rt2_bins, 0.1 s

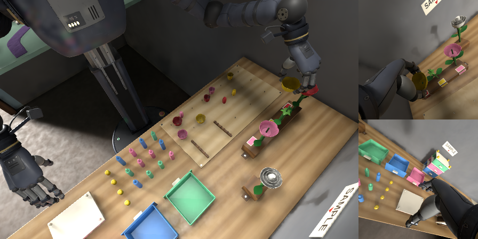R 430 -310 214, 0 0 -100, 100 0 0, 96, tips 15 -12 123, 21 106 124, 4 106 125, -13 107 122, -28 104 102. L 586 462 231, 0 -1 -100, -100 -3 0, 45, tips 15 -16 124, 24 -76 125, 6 -76 125, -10 -42 56, -22 -42 51. Base. Camera 772 -32 742, -48 21 -85, 54 84 -10

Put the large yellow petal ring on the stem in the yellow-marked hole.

0 128 128 128 128 128 128 0 128 128 128 128 128 128 128 128 128 128 128 128 128 128 128 130 127 128 128 128 128 174 128 128 128 128 128 128 128 128 128 128 128 128 128 128 128 128 128 128
